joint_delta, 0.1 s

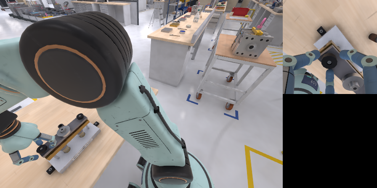R joints -20 11 98 -4 62 99, 428 152 1017, 0 0 -100, 22 -98 0, 45, tips 0 -30 146, 26 15 146, -27 15 146. Torso joints 216. Base. Head -66 45. Camera 9 135 1467, 29 -65 -70, -92 -40 0

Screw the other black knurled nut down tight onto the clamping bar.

R499499499500502343501t500499500i500501500m499500500
